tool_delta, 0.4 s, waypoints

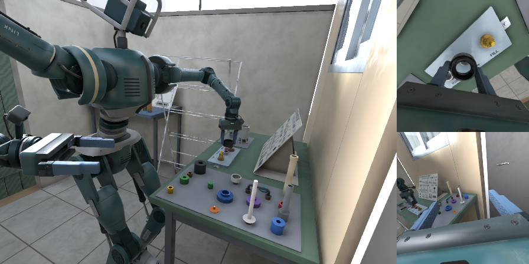R -193 194 394, 99 4 16, 16 0 -99, 110. L 183 375 998, -1 100 -2, -99 -1 -17, 54. Base. Camera 458, 2 31 95, 100 -7 0

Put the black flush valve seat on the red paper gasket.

R500500500 L440460522501500484490
